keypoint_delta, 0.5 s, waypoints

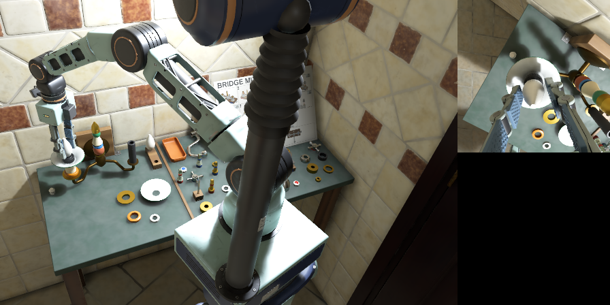R -423 867 939, 0 100 0, 28 0 96, 41. Base. Camera 1049, 6 67 74, 100 -9 0

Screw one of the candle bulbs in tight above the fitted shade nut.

R500500500565500520435500479 B500500500
